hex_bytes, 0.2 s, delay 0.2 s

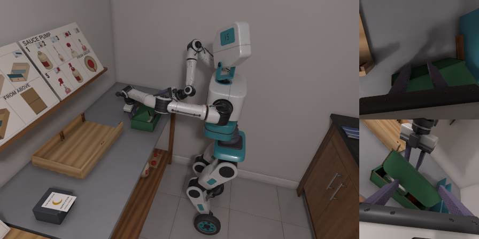R -91 828 1385, -82 54 18, -15 -51 85, 121. L -245 923 1362, 3 93 38, 22 -37 90, 50. Base. Camera 972, 5 56 83, 100 -8 0

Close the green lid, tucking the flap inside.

7A97CE84486676F82C0F18008008008008008009C9800800800
